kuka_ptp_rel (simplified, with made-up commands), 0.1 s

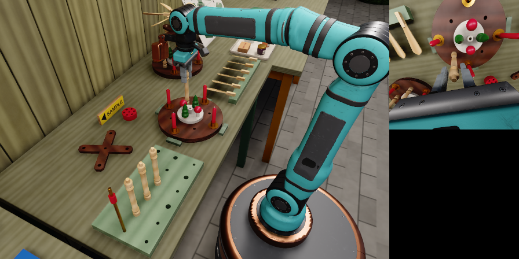R joints -3 -9 109 0 79 -13, 563 28 153, 0 0 -100, -28 96 0, 30. Camera -76 694 742, 49 -54 -68, -75 -67 0

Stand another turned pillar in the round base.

PTP_REL {A1 0.01, A2 -0.01, A3 -0.69, A4 0.00, A5 0.70, A6 0.00}
